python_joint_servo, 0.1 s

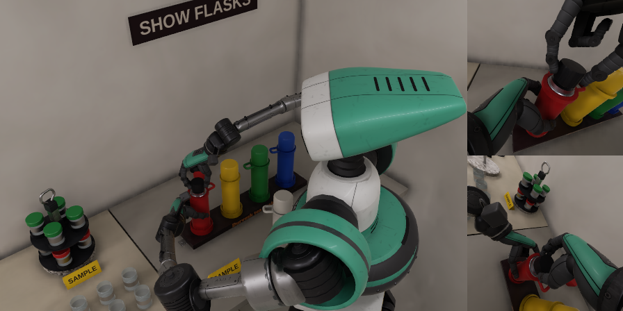R joints 78 63 -85 122 52 -64 56, 465 -172 212, -1 0 -100, 98 17 -1, 33, tips 8 21 124, 25 66 125, 6 71 125, -10 41 57, -22 41 51. L joints 63 15 -93 67 131 -20 -4, 465 -174 105, -41 -71 -57, -87 50 0, 52, tips 14 -13 124, 24 -80 126, 6 -81 126, -10 -43 56, -22 -42 51. Torso joints 385. Base. Camera -81 758 1116, 33 -73 -60, -92 -38 -3
right.servo_j([1.368, 1.103, -1.491, 2.124, 0.909, -1.119, 0.980])
right.gripper.move(0.033)
right.move_thumb(0.008, 0.021, 0.124)
right.move_index(0.025, 0.066, 0.125)
right.move_middle(0.006, 0.071, 0.125)
right.move_ring(-0.010, 0.041, 0.057)
right.move_little(-0.022, 0.041, 0.051)
left.servo_j([1.096, 0.259, -1.618, 1.178, 2.281, -0.357, -0.067])
left.gripper.move(0.052)
left.move_thumb(0.014, -0.013, 0.124)
left.move_index(0.024, -0.080, 0.126)
left.move_middle(0.006, -0.081, 0.126)
left.move_ring(-0.010, -0.043, 0.056)
left.move_little(-0.022, -0.042, 0.051)
torso.move(0.385)
base.move(0.000, 0.000, 0.000)

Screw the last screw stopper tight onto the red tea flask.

right.servo_j([1.359, 1.075, -1.483, 2.135, 0.840, -1.217, 1.146])
right.gripper.move(0.018)
right.move_thumb(0.022, 0.055, 0.113)
right.move_index(0.022, 0.052, 0.120)
right.move_middle(0.005, 0.051, 0.118)
right.move_ring(-0.010, 0.043, 0.056)
right.move_little(-0.021, 0.041, 0.051)
left.servo_j([1.097, 0.261, -1.623, 1.183, 2.280, -0.346, -0.061])
left.gripper.move(0.037)
left.move_thumb(0.018, -0.048, 0.115)
left.move_index(0.022, -0.062, 0.123)
left.move_middle(0.006, -0.064, 0.122)
left.move_ring(-0.010, -0.043, 0.055)
left.move_little(-0.021, -0.041, 0.051)
